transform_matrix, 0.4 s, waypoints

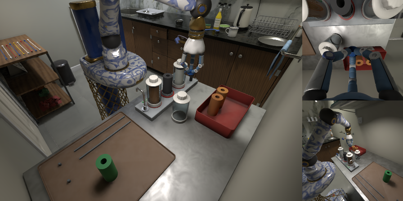R 525 106 223, 0 0 -100, 54 84 1, 10, tips 0 -13 146, 11 6 146, -12 7 146. Base. Camera 818 -453 582, -53 52 -67, 73 69 -4
matrix: -0.844 0.537 0.005 0.525 0.537 0.844 0.004 0.106 -0.002 0.006 -1.000 0.223; gripper: 0.010; thumb: 0.000 -0.013 0.146; index: 0.011 0.006 0.146; middle: -0.012 0.007 0.146
base: 0.000 0.000 0.000

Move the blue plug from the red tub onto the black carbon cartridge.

matrix: -0.991 0.135 -0.005 0.473 0.135 0.991 0.002 0.094 0.005 0.002 -1.000 0.226; gripper: 0.000; thumb: 0.000 -0.002 0.140; index: -0.004 -0.002 0.137; middle: 0.003 -0.002 0.136
